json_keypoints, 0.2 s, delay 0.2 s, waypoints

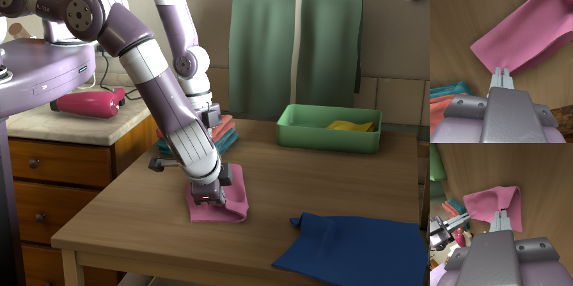R 534 -134 855, 1 67 -75, 20 -73 -65, 3. L 454 51 856, 16 -8 -98, -46 -89 0, 6. Base. Camera 850 -1221 1383, -26 90 -34, 96 28 -1
{"right": {"points": [532.8, -214.1, 944.5, 531.6, -125.7, 862.5, 536.3, -142.7, 847.4]}, "left": {"points": [434.6, 61.0, 974.3, 447.8, 39.7, 856.3, 459.5, 62.4, 856.3]}, "base": [0.0, 0.0, 0.000]}

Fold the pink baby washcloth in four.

{"right": {"points": [530.5, -213.8, 939.1, 529.2, -126.3, 856.4, 533.4, -141.1, 843.2]}, "left": {"points": [431.0, 59.8, 968.3, 444.2, 40.7, 850.0, 454.5, 61.1, 850.1]}, "base": [0.3, 0.4, 0.001]}
